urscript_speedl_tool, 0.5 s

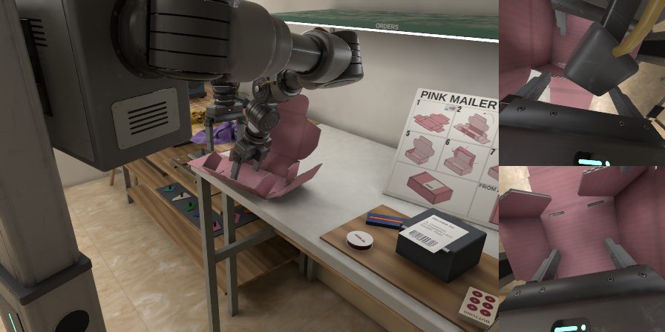R -21 508 1043, -25 94 24, 70 0 72, 84. L -80 441 1104, -1 99 -16, -70 -12 -70, 110. Base. Camera 526, -1 42 91, 100 2 0

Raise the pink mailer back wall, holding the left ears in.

speedl(in_tool([0.008, 0.000, -0.052, -0.02, -0.01, 0.01]), a=5) # right
rq_move(93) # right
speedl(in_tool([-0.002, -0.010, 0.014, 0.18, -0.01, 0.03]), a=5) # left
rq_move(88) # left
set_base([0.000, 0.000, 0.000])
